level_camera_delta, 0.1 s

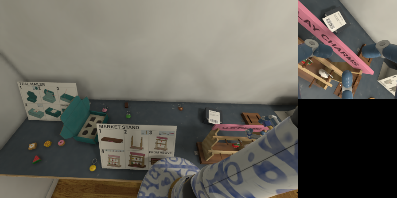R 492 519 289, 3 62 78, 96 -23 15, 48, tips 0 -32 132, 28 16 132, -27 15 133. Base. Head 2 48. Camera 1608, 0 74 67, 100 0 0

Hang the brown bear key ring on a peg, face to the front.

R490492524489490488499i500499500m500500500 B500500500
